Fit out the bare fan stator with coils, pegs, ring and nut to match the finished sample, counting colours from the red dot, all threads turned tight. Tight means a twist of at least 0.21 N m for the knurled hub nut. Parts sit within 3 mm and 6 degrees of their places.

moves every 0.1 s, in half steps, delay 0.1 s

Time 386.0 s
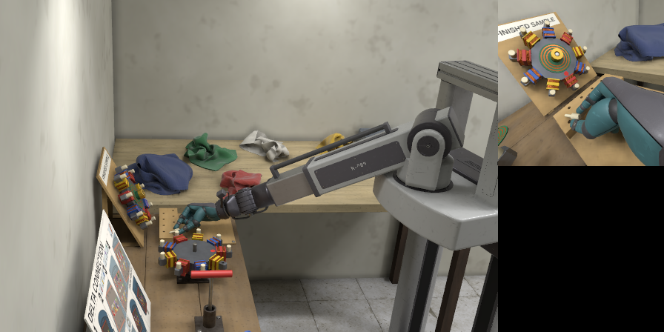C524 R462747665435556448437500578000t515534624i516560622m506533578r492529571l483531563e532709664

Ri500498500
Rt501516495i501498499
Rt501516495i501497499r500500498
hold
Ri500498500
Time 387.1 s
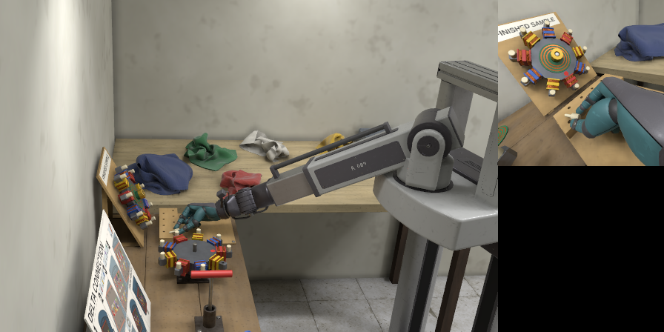C524 R462747665435556448437500578000t515534625i516559622m506533577r492529570l483531562e532709664

Rm500500499l501501500
Rt501517495r500500498
hold
hold
hold
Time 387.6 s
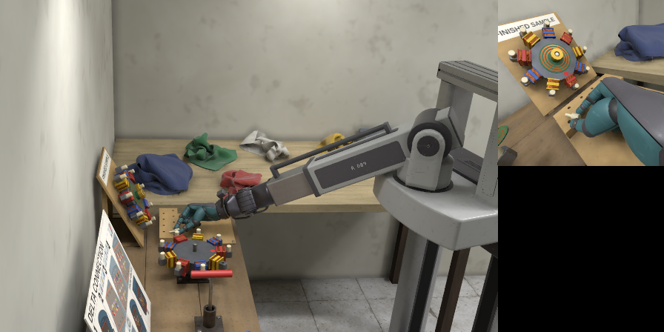C524 R462747665435556448437500578000t515534625i516559621m507534576r492529569l483531562e532709664

hold
hold
hold
R490504499
hold
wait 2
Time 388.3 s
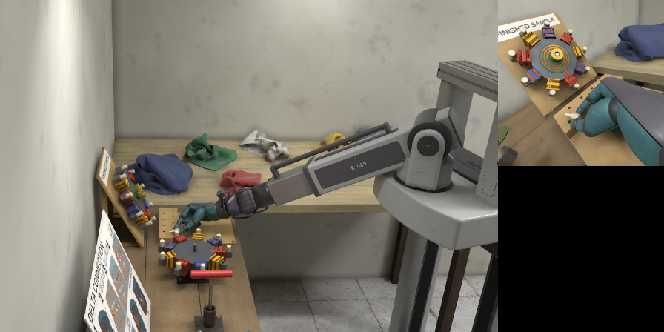C524 R462747665435556448437500578000t515534625i516559621m507534576r492529569l483531562e532708664

hold
hold
R492502501
hold
hold
R492504501500502500500t502518494i500498500
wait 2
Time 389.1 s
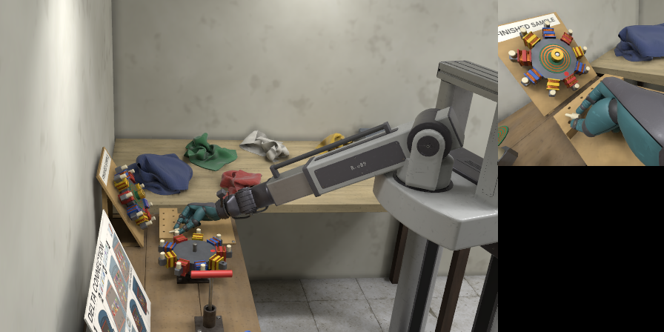C524 R462747665435556448437500578000t514535625i516559622m506534576r492529569l483531562e532708664

Ri500497499
hold
hold
Rt502514496
Rt501505499i500499500r500500499
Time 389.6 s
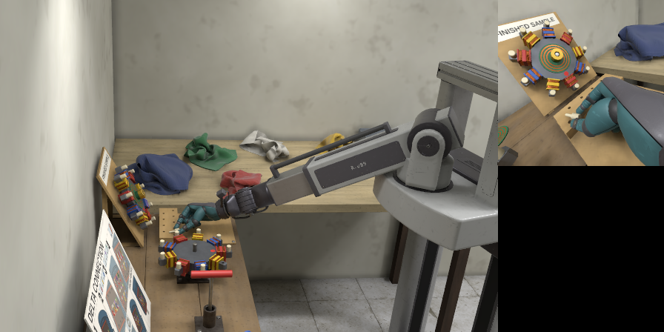C524 R462747665435556448437500578000t514535625i516559621m506534576r492529569l483531562e532708664

Rt500499500i500501500r500500501l499500500
Rr499500500l499500500
Ri500501500r500500499l501500500
Rt500500499i500502501r500500499l501500500
Rt500498499i500504501
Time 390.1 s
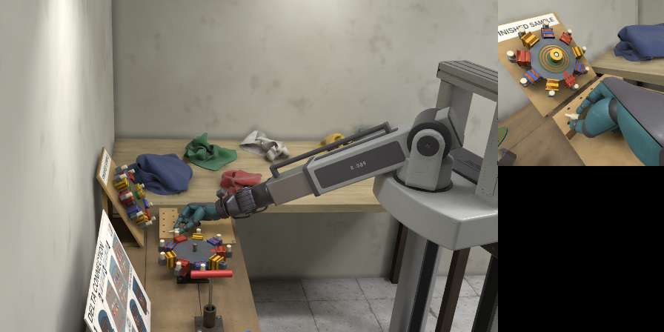C524 R461747666435556448437500578000t515532625i516560622m507534576r492529569l483531561e532708664

Rt500494498i499507501m500501503r500500503l500500502
Rt500491497i499509500m500502507r499500504l500501506
R494502498t500492497m500502508r499500505
Rm500502507r499501503l499501506
Rt500501500i499503500r500501503l500500504
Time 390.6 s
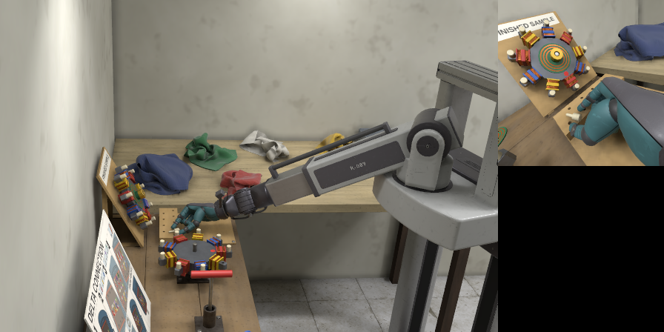C524 R461747665435556448438500578013t515524622i515569623m507535583r492529574l483532566e531709663

Rt500503501i499503500m500501503r500501502l500500504
Rt501504501r500501502l500501502
Rl500501502
Ri500501499
hold
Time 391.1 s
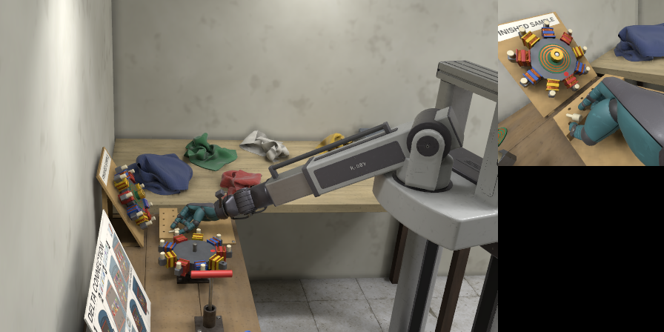C524 R461747665435556448438500578011t515527622i515571623m507536587r491531578l482532570e531709663

Ri500501499
hold
Ri500501501
R498502499i500500501
Ri500498501
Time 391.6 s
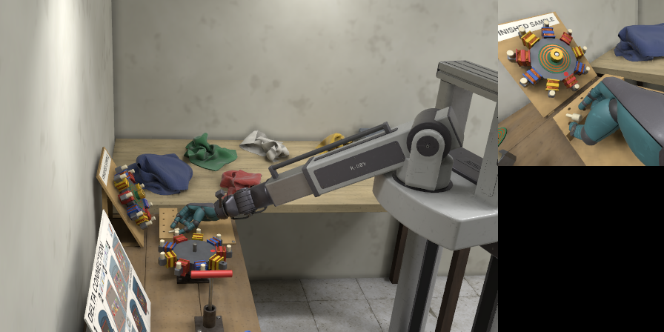C524 R461747666435556448438500578012t515527622i515572623m507537587r491531578l482532570e531709663

Ri500496500
hold
Ri500496500
Rt500503500i500495500
R497498500t500505499i500494499m500499499r500500498l501500499
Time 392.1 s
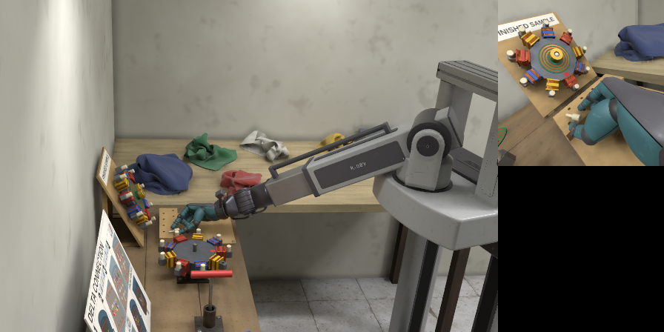C524 R461747666435556448438500578009t515527622i515567623m507537587r491531578l482532570e531709663

R497498500497502497500i500494499m500498496r500499496l501499497
R497500503495502496500t500505498l501499496
R496500505495504496500i500498500m500498496r500499496l501499496
R496500505495504496500t500503499m500499496r500499496
R496502502i500499500m500499496r500499496l501500498
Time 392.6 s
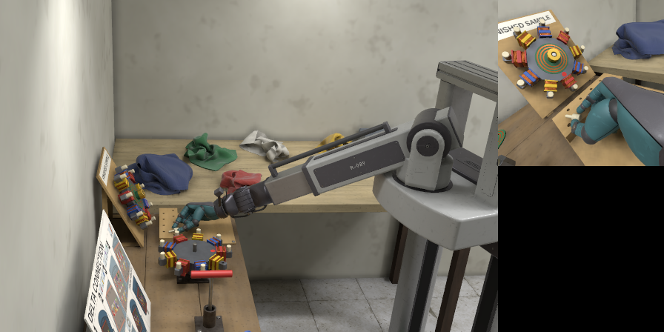C524 R460747666435556448440504580000t515533620i516561622m507534582r492530574l483531565e531707664

R497504500t500497501i500503500m500502505r500501504l499501506
Rr500501503l500501503
Ri499504500
Ri499501500r500501502l500501502
Rt499499501
hold
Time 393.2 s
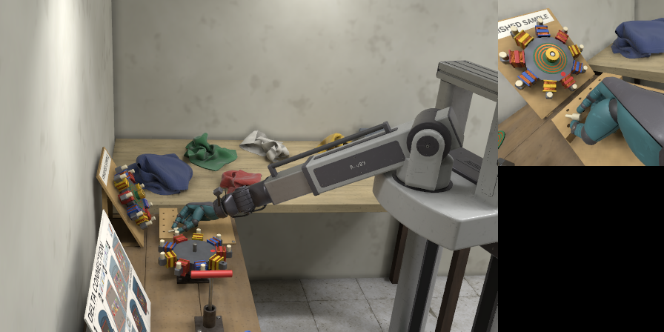C524 R460747666435556448440504580003t515530622i516562622m507536587r492532578l482532570e530708664

Rl500500502
hold
Rt499500500
hold
Ri500501500
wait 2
Ri500499500
Ri500498500
Ri500497500
Rt498500500i500496499
hold
Ri500502500
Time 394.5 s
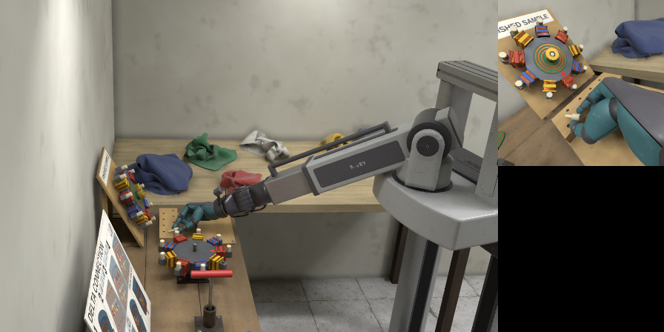C524 R460747667435556448440505580002t516531622i516559621m507536587r492532579l482532571e530708664

Ri499504501
Ri499506501
hold
Rt497500500
Ri500501501
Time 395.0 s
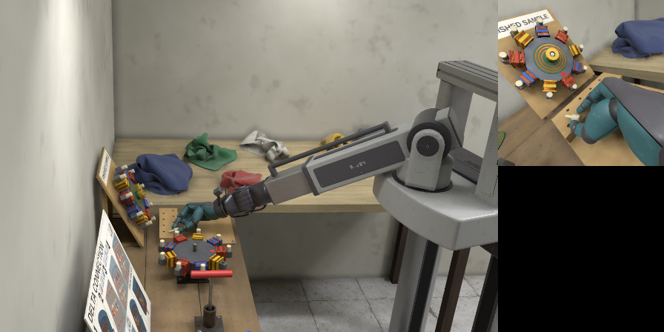C524 R460747666435556448440505580003t515531622i516562622m507536587r492532579l482532571e530708664

hold
hold
Ri499503500
Ri499504500
hold
Rt497499500i499504500
R497502500i499504500
hold
hold
hold
R498502499
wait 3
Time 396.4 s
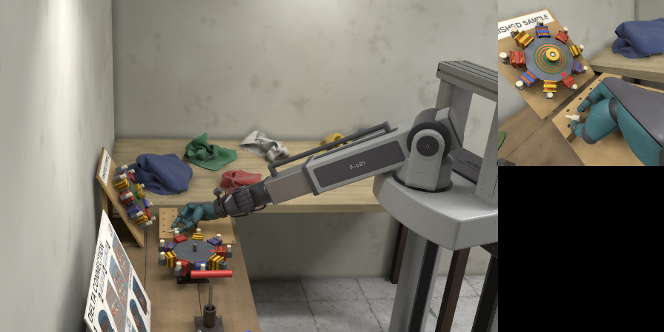C524 R460747666435556448440505580005t515531622i515565623m507536587r492532579l482532571e530707664

hold
hold
Rt498499500
hold
hold
Ri500501500
hold
Rt499499500
hold
Ri500499500
R498500499
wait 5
